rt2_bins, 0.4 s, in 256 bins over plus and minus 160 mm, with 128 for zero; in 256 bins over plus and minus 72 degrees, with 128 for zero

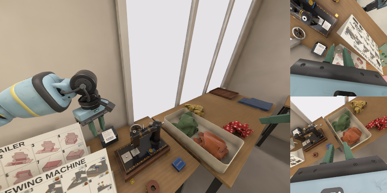R 376 -409 1250, 66 17 -73, 24 -97 -1, 30. L 410 201 1157, -1 0 -100, -85 53 1, 27. Base. Camera 116 2 1464, 89 2 -45, 2 -100 0

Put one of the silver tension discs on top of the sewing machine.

0 128 128 128 128 128 128 186 182 61 111 128 128 108 204 128 128 128
